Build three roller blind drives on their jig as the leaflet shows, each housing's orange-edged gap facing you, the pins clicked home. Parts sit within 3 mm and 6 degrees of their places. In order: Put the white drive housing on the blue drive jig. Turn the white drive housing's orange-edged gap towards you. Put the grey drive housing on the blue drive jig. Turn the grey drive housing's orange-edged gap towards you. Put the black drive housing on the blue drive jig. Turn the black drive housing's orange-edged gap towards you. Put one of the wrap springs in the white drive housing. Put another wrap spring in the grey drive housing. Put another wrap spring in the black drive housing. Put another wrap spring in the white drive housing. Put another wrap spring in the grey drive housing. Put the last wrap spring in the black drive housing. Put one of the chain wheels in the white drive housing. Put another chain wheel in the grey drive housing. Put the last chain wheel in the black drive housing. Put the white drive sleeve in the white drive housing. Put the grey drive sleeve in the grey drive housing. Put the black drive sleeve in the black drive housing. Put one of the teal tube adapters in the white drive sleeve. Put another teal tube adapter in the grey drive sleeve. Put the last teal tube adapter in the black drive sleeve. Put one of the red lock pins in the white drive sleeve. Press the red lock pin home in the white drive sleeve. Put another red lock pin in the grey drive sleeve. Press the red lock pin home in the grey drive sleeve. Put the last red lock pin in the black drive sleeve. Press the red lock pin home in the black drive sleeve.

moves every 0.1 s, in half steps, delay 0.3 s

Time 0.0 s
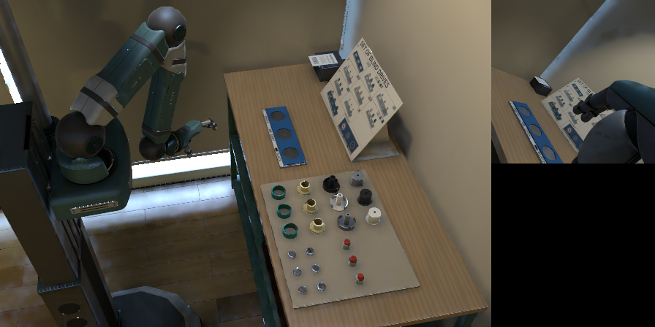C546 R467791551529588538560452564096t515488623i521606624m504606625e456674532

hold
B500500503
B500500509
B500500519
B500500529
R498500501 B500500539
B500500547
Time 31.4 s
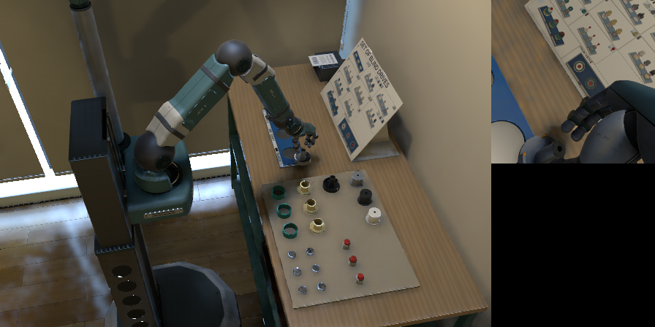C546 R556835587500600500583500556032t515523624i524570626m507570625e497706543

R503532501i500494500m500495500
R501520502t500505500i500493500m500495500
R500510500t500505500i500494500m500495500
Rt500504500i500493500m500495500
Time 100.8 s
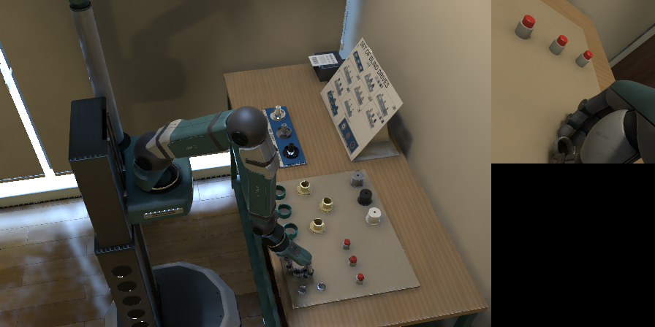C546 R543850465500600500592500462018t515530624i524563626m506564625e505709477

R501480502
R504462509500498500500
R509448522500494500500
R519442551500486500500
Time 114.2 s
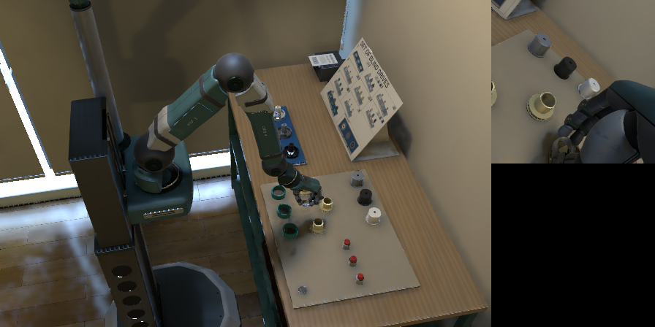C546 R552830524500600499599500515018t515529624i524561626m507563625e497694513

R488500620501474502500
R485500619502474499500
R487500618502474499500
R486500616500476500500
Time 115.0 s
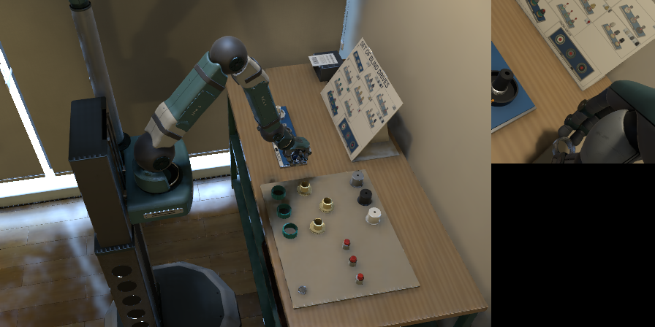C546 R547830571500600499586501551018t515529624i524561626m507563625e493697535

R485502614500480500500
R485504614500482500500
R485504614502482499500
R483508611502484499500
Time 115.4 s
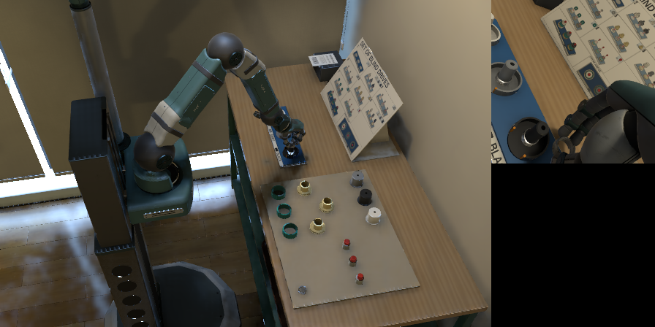C546 R544831594500600499577500563018t515529624i524561626m507563625e490701545

R486510598502486499500
R488512580500488500500
R493512553t502511497i498492497
R494512532502496499500
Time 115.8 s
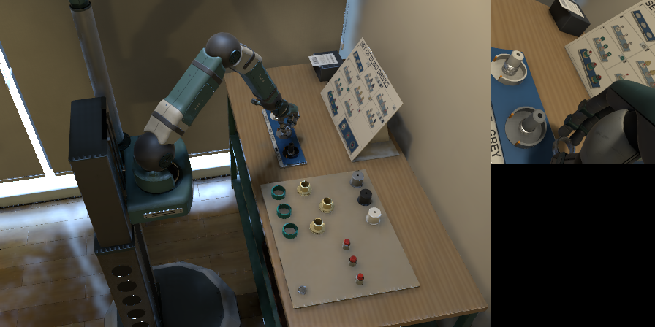C546 R542832616500600500569500572018t515529624i524561626m507563625e489708555

R496508515
hold
hold
hold
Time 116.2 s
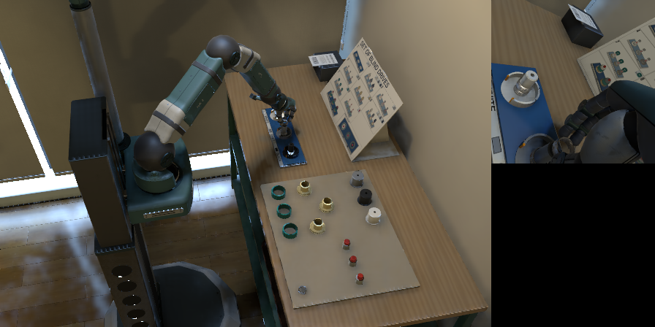C546 R541835624500600500566500575018t515529624i524561626m507563625e488713559

R500506500
R498512501
R498516501
R500518500
R500520500
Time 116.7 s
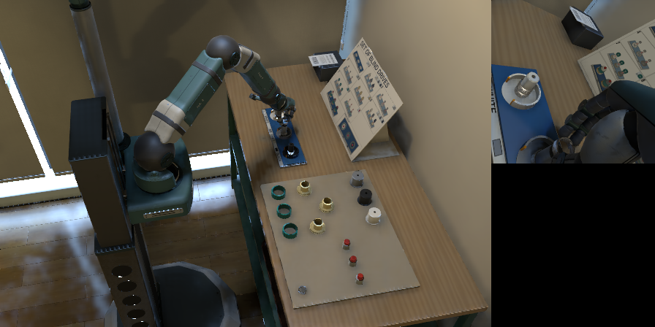C546 R540836624500600500566500575018t515529624i524561626m507563625e488713560

R500524500
R500526500
R500526500
R500520500
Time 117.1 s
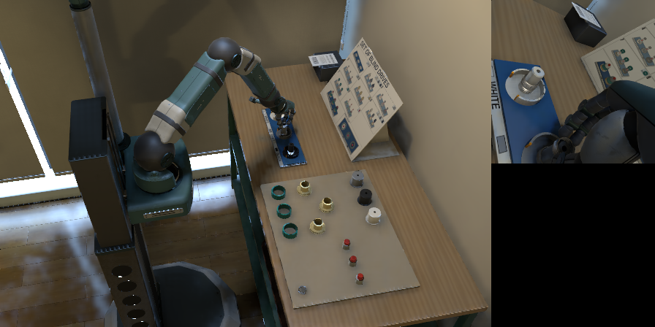C546 R540840624500600500566500575018t515529624i524561626m507563625e490717561

R500512500
R500504500
hold
hold
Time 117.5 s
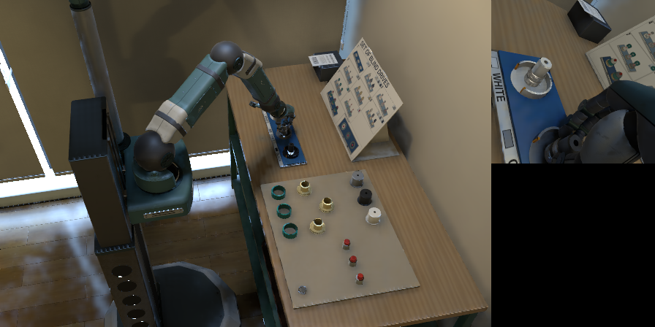C546 R540844624500600500566500575018t515529624i524561625m507563625e491720562

Rt501505499i500496499m500498500
R500496500t500499500i500499500m500499500
R500492500t500498500i500502500m500502500
R500484500t500496500i499504500m500504500
R499468498t500492500i500512500m500510500
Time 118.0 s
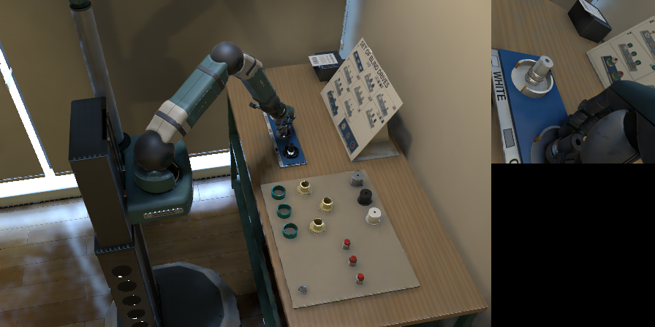C546 R540845624500600500566500575019t515529624i524561626m507563625e491720562

R500450496m500509500
R500438478500502500500t500496500m500505500
R500434455500506500500i500502500
R501444426498510501500
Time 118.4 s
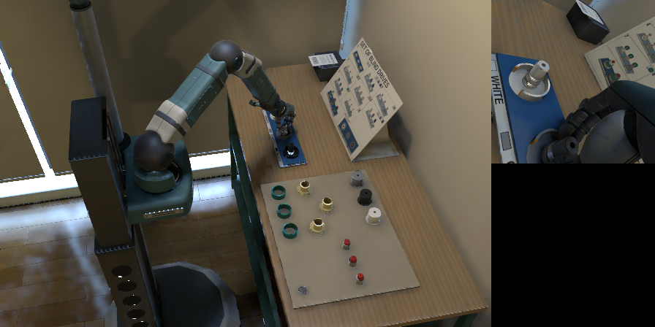C546 R540840624500600500566500575032t515522625i524569626m507570625e489715560

R503458403498514501500
R505470388498516501500
R505480384500518500500
R505486384500520500500
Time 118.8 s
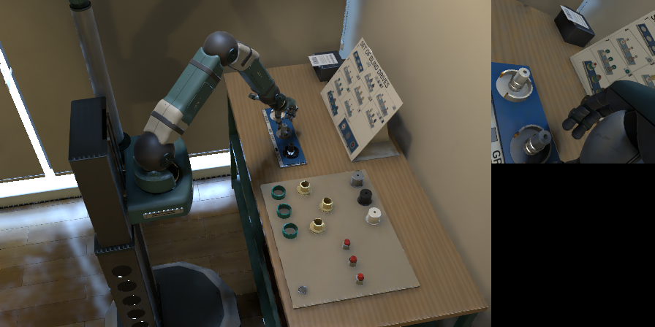C546 R540828613500600500570500572038t515520625i524573626m507573625e486702551

R506490381498520501500
R506494381498520501500
R507496378498522501500
R507498378498524501500
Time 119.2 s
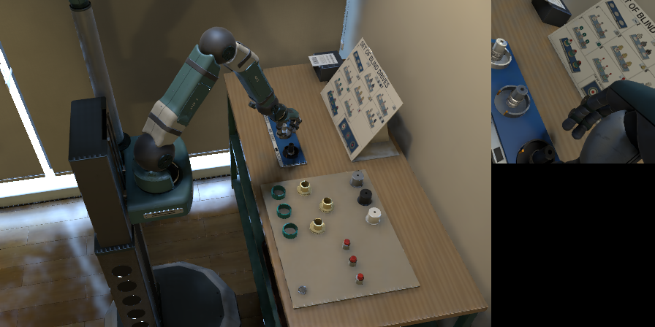C546 R541823590500600501579499562038t515520625i524573626m507573625e486694539

R508500380498524501500
R510500381498526501500
R517500380498528501500
R527502379498530501500
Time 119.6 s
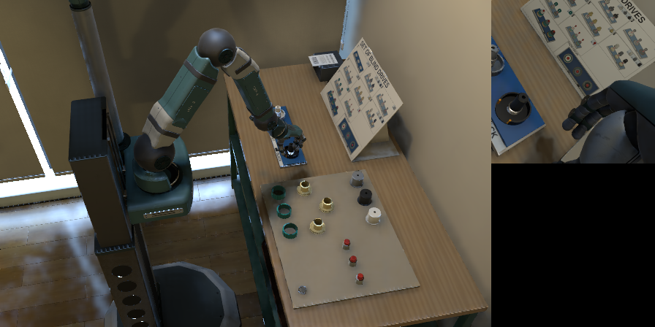C546 R542822565500600501588500548038t515520625i524573626m507573625e486689529

R535502382500530500500
R537500381499530498500
R532500379497530499500
R524500377498530501500
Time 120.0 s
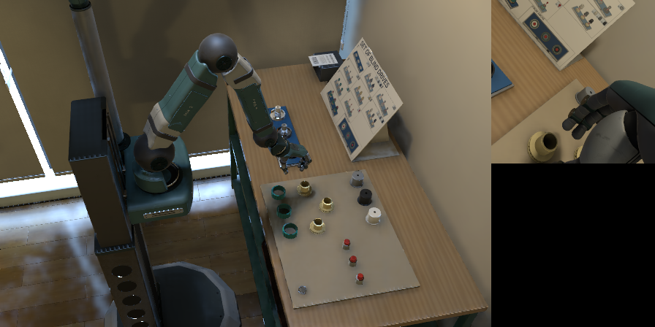C546 R545822542500600501596500530038t515520625i524573626m507573625e488688519

R518500378498530501500
R512502376497530499500
R505502375497530499500
R499504376497530499500
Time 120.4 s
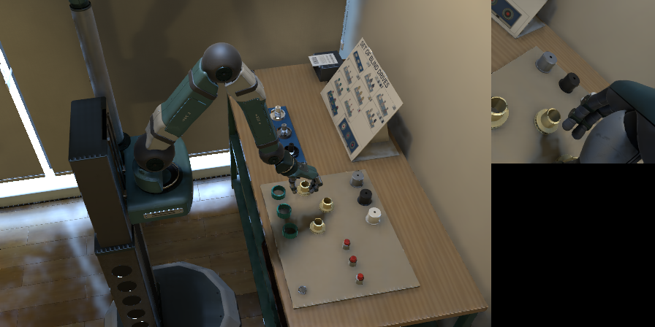C546 R551822519500600501600500509038t515520625i524573626m507573625e490688508

R493506377498530501500
R486510377498530501500
R479514376500530500500
R474522379499530498500
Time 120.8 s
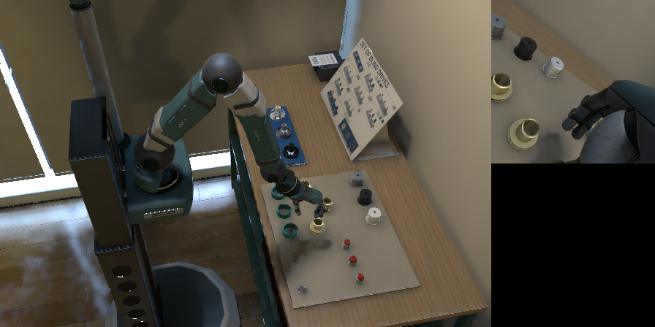C546 R551823495500600501599500487038t515520625i524573626m507573625e490688497

R471530383497528499500
R482540386498526501500
R492552393498524501500
R496560415498518501500
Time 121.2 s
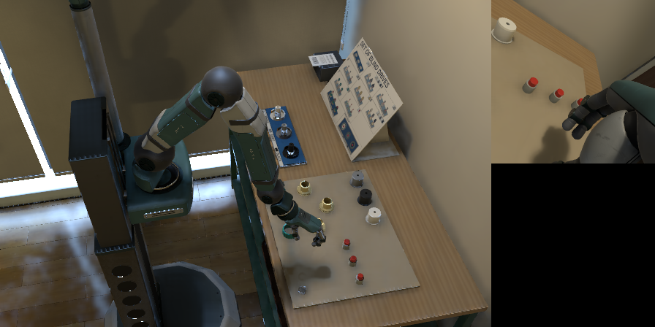C546 R547826472500600501594500467038t515520625i524573626m507573625e491691485

R498560441498512501500
R499550467
R499536485
R499518494
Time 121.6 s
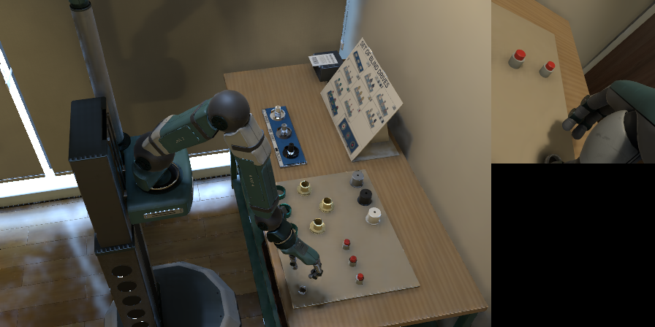C546 R546837453500600501588501453038t515520625i524573626m507573625e497701474

hold
hold
hold
R499516498t500506500i500494500m500495500
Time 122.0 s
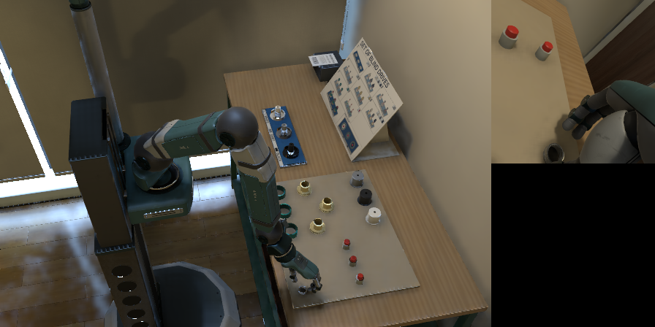C546 R546843450499600500588501452038t515520625i524573626m507573625e499705471

R496532497500502500500
R496534497t500506500i500493500m500495500
R499524498t500505500i500493500m500495500
Rt500505500i500493500m500495500
